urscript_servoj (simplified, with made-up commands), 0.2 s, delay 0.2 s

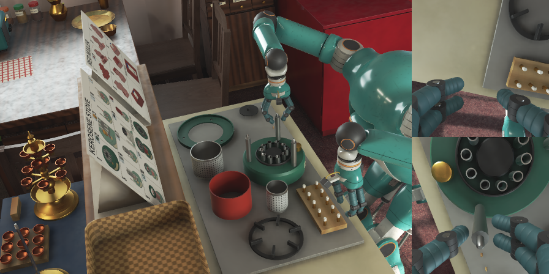R joints 127 73 -75 126 110 -90 95, 399 -145 171, 1 -1 -100, 98 -22 1, 25, tips 0 -21 146, 12 20 147, -12 22 146. L joints 145 108 -97 118 -68 99 -42, 400 370 214, -1 0 -100, 14 -99 0, 35, tips 0 27 145, 12 -26 146, -12 -26 147. Torso joints 355. Base. Camera 929 1283 1245, -15 -79 -60, -96 26 -11
right: servoj([2.2251, 1.2737, -1.3106, 2.1990, 1.9196, -1.5744, 1.6526])
right: rq_move(204)
right: set_thumb([0.000, -0.021, 0.146])
right: set_index([0.012, 0.020, 0.147])
right: set_middle([-0.012, 0.022, 0.146])
left: servoj([2.5274, 1.8936, -1.6878, 2.0674, -1.1914, 1.7238, -0.7341])
left: rq_move(183)
left: set_thumb([0.000, 0.027, 0.145])
left: set_index([0.012, -0.026, 0.146])
left: set_middle([-0.012, -0.026, 0.147])
set_torso([0.355])
set_base([0.000, 0.000, 0.0000])

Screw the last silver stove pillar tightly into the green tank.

right: servoj([2.1519, 1.2643, -1.2243, 2.1985, 1.9003, -1.6157, 0.7132])
right: set_index([0.012, 0.021, 0.147])
right: set_middle([-0.012, 0.021, 0.146])
left: servoj([2.5265, 1.8932, -1.6886, 2.0670, -1.1919, 1.7227, -0.7347])
left: rq_move(184)
